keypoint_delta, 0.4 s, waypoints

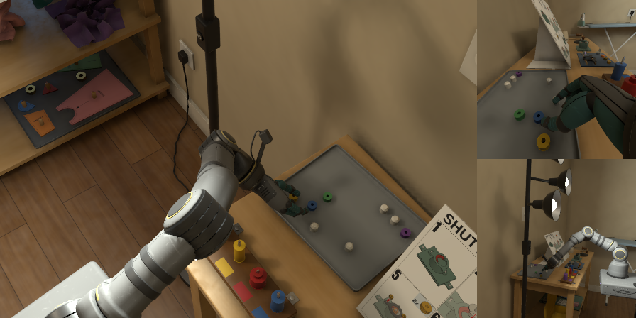R 132 1166 688, 68 69 25, 34 0 -94, 19, tips 13 17 105, 13 62 106, 5 36 62. Base. Camera 1214, 0 83 56, 100 0 0

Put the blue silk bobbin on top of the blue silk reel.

R523526508499500503501500494t500501500i500500500m500500500 B500500500
